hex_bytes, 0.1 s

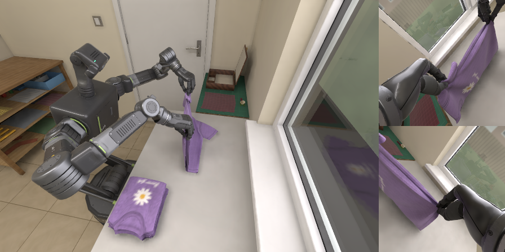R -11 521 539, 20 98 5, 95 -21 24, 0, tips 14 39 124, 21 49 125, 5 51 127, -12 46 122, -27 49 110. L -4 495 845, 17 98 -12, -82 21 54, 0, tips 18 -38 124, 22 -52 126, 7 -48 124, -12 -47 122, -28 -49 109. Base. Camera 749, 1 66 75, 100 -1 0

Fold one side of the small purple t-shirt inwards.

7FF7F48068157FE7FFFFF80080080080080080080080080080080080080080080080380D806800800800FFF800800800800800800800800800800800800800800800800800800
